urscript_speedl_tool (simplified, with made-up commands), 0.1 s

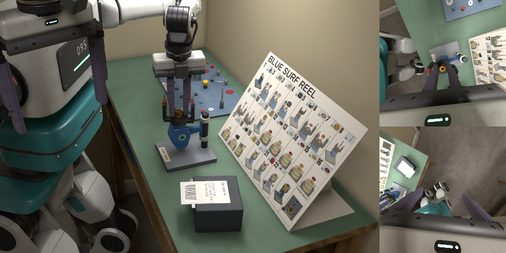R -200 352 560, 0 100 0, -78 0 -63, 128. L -22 602 957, 0 100 1, 98 0 19, 27. Base. Camera 757, 1 56 83, 100 -1 0

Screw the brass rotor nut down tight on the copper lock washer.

right: speedl(in_tool([0.000, 0.000, 0.000, 0.00, 0.00, 0.00]), a=5)
right: rq_move(0)
left: speedl(in_tool([0.000, 0.000, 0.000, 0.00, 0.00, 0.00]), a=5)
left: rq_move(191)
set_base([0.000, 0.000, 0.00])
